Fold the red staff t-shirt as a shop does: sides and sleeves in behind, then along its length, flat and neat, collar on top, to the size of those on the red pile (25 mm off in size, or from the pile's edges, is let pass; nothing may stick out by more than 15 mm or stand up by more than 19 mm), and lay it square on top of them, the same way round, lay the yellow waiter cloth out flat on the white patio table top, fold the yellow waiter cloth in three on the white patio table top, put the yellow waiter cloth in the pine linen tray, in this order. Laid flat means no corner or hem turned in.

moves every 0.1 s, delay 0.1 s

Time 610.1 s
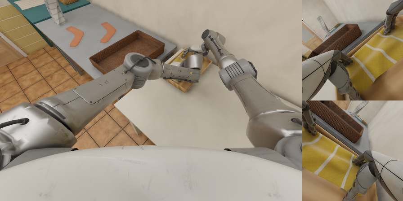C561 R578651427499600504429497570104t509490633i525613635m506613635r488613632e587585325 L542651388499600504567503426104t509510633i525387634m506386635r489387631e486576322 E500560

Lm500501500
Ri500499500
Ri500498500 Lm500502500
R498500497t501505501i500493502m500496500r500497500 L499500499t501493502i500507501m500505501r500504500
R498499497t501509501i500490502m500492500r500494500 L499499499t502490501i500510501m500508501r500508500
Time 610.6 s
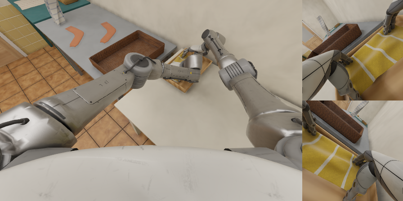C561 R578651427499600504429497570104t509491633i525611634m506613635r488612632e587584325 L542651388500600504567503426104t509509633i525389635m507387635r489388631e486576321 E500560

R498497496t502511501i500487501m500489500r500491500 L499497498t502487501i500512501m500511501r500510500
R498493496t502510500i500488500m500488500r500490500 L498494498t502489500i500511500m500512500r500511500
R499490496t502509500i500490500m500489500r500489500 L498491498t502490500i500511500m500512500r500511500
R499488496t502509500i500491500m500489500r500489500 L499488498t502491500i500511500m500511500r500511500
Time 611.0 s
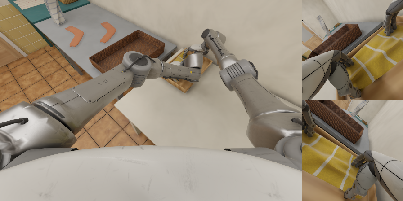C561 R578649426500600503429498570077t511505634i525597636m506599635r489600632e588585323 L542650387500600504567503426076t511495634i525405636m507400635r489401631e484574322 E500560

R499488496499500499500t502510500i500490500m500489500r500489500 L499488498499500500500t502490500i500510500m500511500r500510500
R499488496499500499500t502510500i500489500m500489500r500490500 L500489498498500499500t502489500i500510500m500511500r500510500e503491501
R500490496499500498500t502509500i500489500m500489500r500489500 L500491497498499498500t502490500i500511500m500511500r500511500e503490502
R501493496498500498500t502509500i500489500m500489500r500489500 L501493497497499498500t502491500i500511500m500511500r500511500e504492500
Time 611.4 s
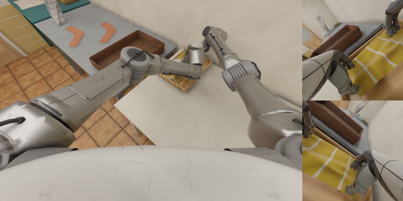C561 R579645426502600502429500570052t513516634i525584636m506585635r489586632e590585323 L543645387501600502568500426050t513482634i525418636m506414635r489415631e484570324 E500560

R500494496498500498500t501509500i500489500m500489500r500489500 L501494497497500498500t501491500i500511500m500511500r500511500e504494500
R500495496498500497500t502509500i500489500m500489500r500489499 L500495497498500498500t501491500i500511500m500511500r500511500
R501496495498500497500t502510500i500494500m500489500r500489500 L500496496498499498500t501491501i500506500m500511500r500511500
R500496495498500498500t502510500i500494500m500495500r500494500 L501497496497499498500t501491501i500505500m500506500r500505500
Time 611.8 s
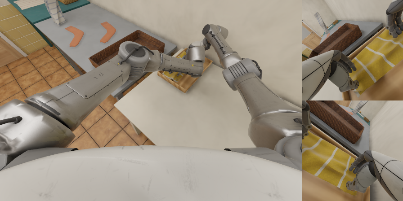C561 R580644425505600498429505570027t515527634i525571636m506571636r489572631e590583323 L544644386504600498568495427025t515471634i525431636m506428636r489429631e483568325 E500560

R501496496498500498500t501503500m500496500r500495500 L502497496497500498500t501497500m500505500r500504500
R501497496498500498500t501503500 L502498496498500498500m500501500
R501498496498500497500t500502499i499497499 L501499497498499498500t500498500m500502500
R501498495498500497500t501508498i499495498m500497499 L501499496498499498500t500498500
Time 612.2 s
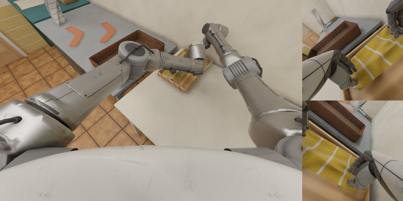C561 R581643424509600495429510570018t516533634i525567636m506567636r489567631e589582324 L545643384507600494569491428018t516468634i525433636m506432636r489433631e483568325 E500560

R501498495498500498500t500502500i499500500m500499500 L502499496498500497500
R502499495498500498500t500502500i500499500m500499500 L502499496498500497500
R502499495498500497500t500505499i500497499m500498499 L503499496498500498500
R501499495498500497500t500498501i501501500m500501500 L503500496498500498500e508498497
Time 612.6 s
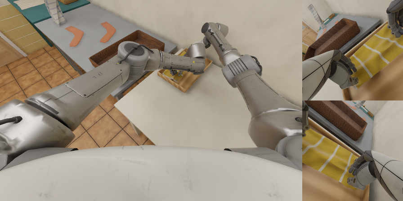C561 R583644423512599492430514570011t516537633i524564635m506565635r489567631e589581325 L547644383511599491568486428016t516466635i525433636m506433636r489433631e484568325 E500560

R502499495498500498500 L503500496498499498500e507496496
R502499495498500498500 L503499496498499498500e507497496
R502499494498500498500 L504500496498500497500e507499497
R503500494498501497500 L504501496498500497500
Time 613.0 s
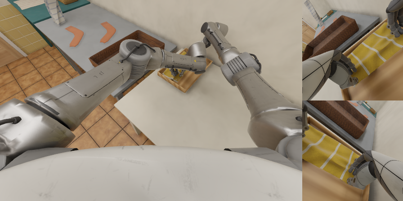C561 R584644422515598489430519569016t516534634i525566635m506567635r489567631e587579326 L550644382514598488568481429016t516466635i525433636m506433636r489433631e485566325 E500560

R503500494498501497500 L503501496498500498500
R502501494498500498500 L503501496498500498500
R501500495 L503501497
R500499495499500499500 L501500497499500499500
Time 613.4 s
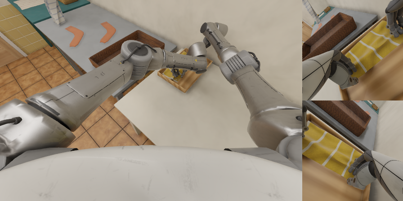C561 R586645422518597486431522569016t516534634i525566635m506567635r489567631e585577327 L552645381517597485568477430016t516466635i525433636m506433636r489433631e487566323 E500560

L500499497
hold
hold
L498499498
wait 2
R498499495 L498499498
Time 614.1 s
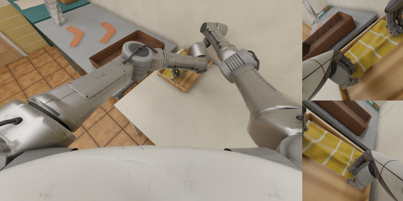C561 R586645421518597485431523569016t516534634i525566635m506567635r489567631e584577328 L552645381517597484568477430016t516466635i525433636m506433636r489433631e487567323 E500560

L498500498500501500500
R499501495501500501500 L498502498500503500500
R499502495 L498503498500504500500
R499503495502500502500 L498504498501504500500
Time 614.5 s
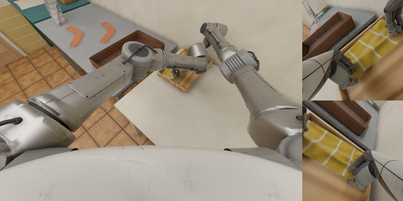C561 R586647421517597486431522569016t516534634i525566635m506567635r489567631e585578327 L552646381517597484566477428016t516466635i525433636m506433636r489433631e486567324 E500560

R499503495502500502500 L498504498501505500500
R500503495502500502500 L499503498500505500500
R499503495 L498503499500504500500
R499502495501500501500 L498502499
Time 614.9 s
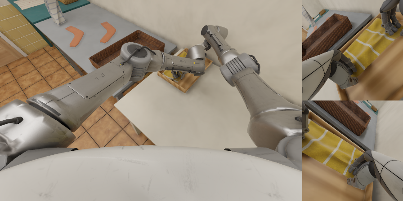C561 R586649421515598488430519569016t516534634i525566635m506567635r489567631e587581325 L552649380515597483561477424016t516466635i525433636m506433636r489433631e485568324 E500560

L498500498500502499500
hold
R498498496 L498499499
hold
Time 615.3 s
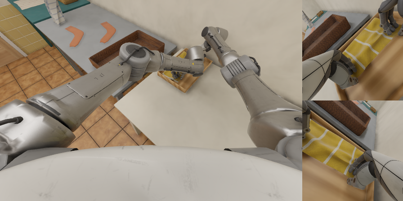C561 R586650421514598489430518569016t516534634i525566635m506567635r489567631e588582325 L552649380515597483559477422016t516466635i525433636m506433636r489433631e484569324 E500560

L499499498
hold
hold
R498498496
R498498495
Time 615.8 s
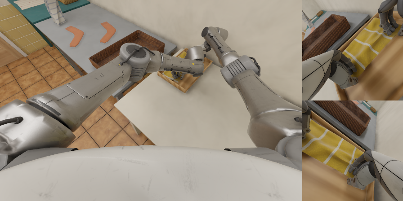C561 R586650421514598489430518569016t516534634i525566635m506567635r489567631e588582325 L552649380515597483559477422016t516466635i525433636m506433636r489433631e484569324 E500560

hold
hold
hold
hold
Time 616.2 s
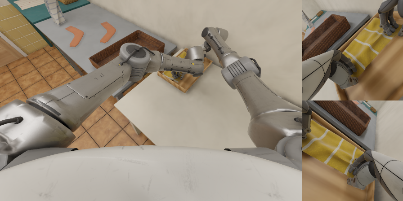C561 R586650420514598489430518569016t516534634i525566635m506567635r489567631e589582324 L552649380515597483559477422016t516466635i525433636m506433636r489433631e484569324 E500560

L499500498
R499499496
R499501496 L499501498
R499501496 L498501498
R498500497 L498501498
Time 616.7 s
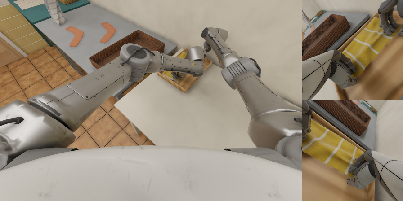C561 R586650420514598489430518569016t516534634i525566635m506567635r489567631e588583324 L552650380515597483559477422016t516466635i525434636m506434636r489433631e484569324 E500560

R499501496 L499502498
R499501496
R500501496i500502501 L499501497500500500500m500499500
Li499498500
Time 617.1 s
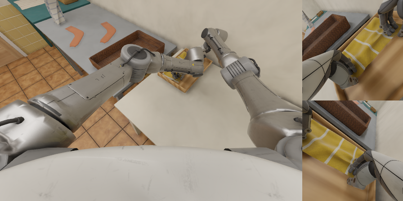C561 R586651420514598489430518569015t516534634i525565635m506567635r489567631e588583325 L552650381515597483559477422015t516466635i525435635m506434635r489433631e485569324 E500560

hold
Ri500503501 Lm500499500
R500502497
Ri500504501 Li501497501
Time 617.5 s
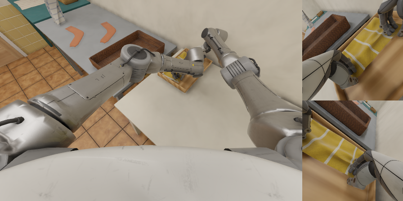C561 R586651420514598489430517569015t516534635i525565635m506567635r489567631e588582325 L552650381515597483559477422015t516466634i524434635m506434635r489433631e485570324 E500560

hold
Ri500505502
R501501495 L500501498m500499501
R502501494i500505502 L501501497
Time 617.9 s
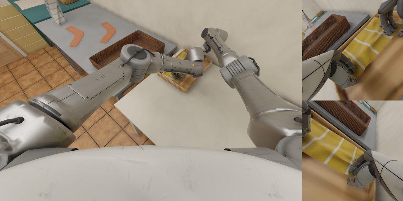C561 R587651420514598489430517569015t516534635i524565635m506567635r489567631e588582325 L552650381515597483559477422015t516466634i525434635m506433635r489433631e485570324 E500560

R504501494i500505501 L502501496
R505502494 L503501496
R505501494 L504501495
R505501493i501502501 L505501495
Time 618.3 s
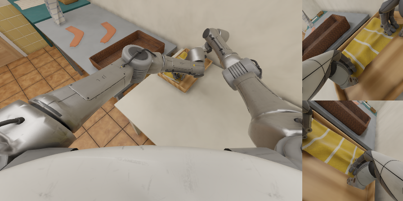C561 R588650419514598489430517569017t516534635i524569636m506567635r489567631e591584323 L554650380515597483559478422016t516466634i525433635m506433635r489433631e486570323 E500560

R506501493 L504500495
R507500493i501500500 L504500494
R506501493 L504500494
R506500493 L504500495
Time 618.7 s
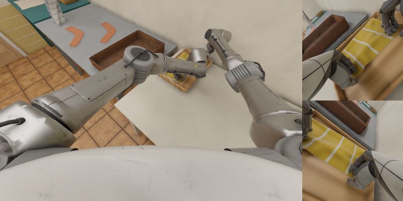C561 R591650417514598489430517569017t516534635i525568636m506567635r489567631e594585321 L555650378515597483559477422017t516466634i525432636m506433636r489433631e488570322 E500560

R506500493i500499500 L504500495
R506500493 L505500494
R506500494 L504500494
R505500494 L503500495
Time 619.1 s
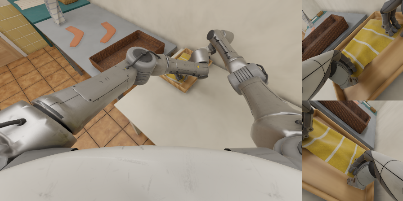C561 R594650416514598489430518569016t516534635i525567636m506567635r489567631e597586319 L558650377515597483559477422017t516466634i525432636m506433636r489433631e490570321 E500560

R504500494 L503500495
R504500494 L503500495i501500500m500500499
R504500495500500500500 L503500496i500501500
R503500496 L502500496
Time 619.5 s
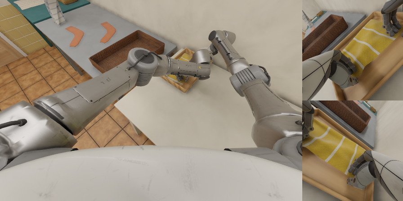C561 R596650414514598489430517569016t516534635i525567636m506567635r489567631e599587318 L559650376515597483559477422016t516465634i525433635m506433635r489433631e491570320 E500560

R502500497
L499499498m500500501
hold
Ri500501500 Li500499500
hold
R499499497
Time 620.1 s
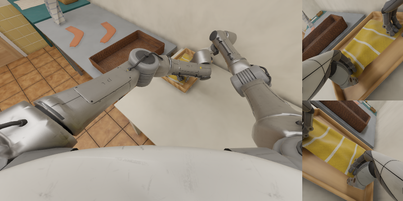C561 R596650414514598489430517569016t516534635i525566635m506567635r489567631e599587318 L560650376515597483559477422016t516465634i525433635m506433636r489433631e492570320 E500560

R499497497 L499497498
R499494498 L499493498
R499489498 L498489498
R498485498i500499500 L497486499
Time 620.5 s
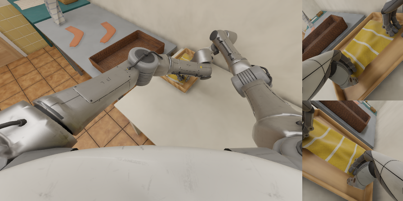C561 R596649414514598489430518569016t516534635i525567636m506567635r489567631e600587317 L560648375515597483559477422016t516465634i525433635m506433636r489433631e490569320 E500560

R497482499501500500500 L496483499501499501500i500501500
R497482501502500501500 L495483499502499502500
R497483502502501502500 L494484499503498502500
R495484503503501502500 L492484500503498502500
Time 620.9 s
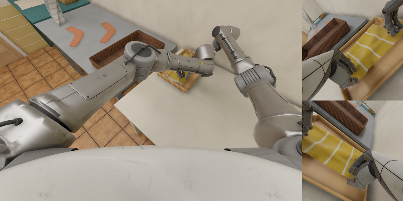C561 R595642415512599491430515570016t516534635i525566636m506567635r489567631e602586316 L558641376513598486561481423016t516465634i525434635m506433636r489433631e488565323 E500560

R494484505503500502500 L490485501504497503500
R494486505503500502500 L490487501504497504500
R494488504504501503500 L491490501504498504500
R495492502 L493492501503498503500
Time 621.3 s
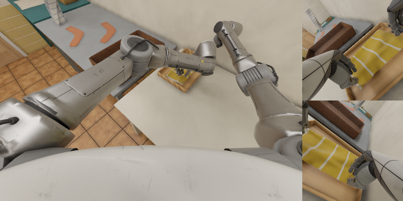C561 R593636418509600496430509571016t516534635i525566636m506567635r489567631e603585316 L555636377509599493564489424016t516465634i525434635m506433636r489433631e486562325 E500560

R497495501502500501500 L495495500502498502500
R497496500 L496497499
hold
hold
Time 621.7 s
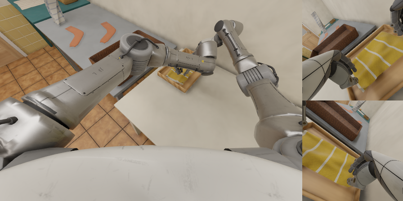C561 R592635419508600498430507571016t516534635i525566636m506567635r489567631e603585316 L553635377507600495566491425016t516465634i525434635m506433636r489433631e486561325 E500560

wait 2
R499499499
R499499500
R499499500
hold
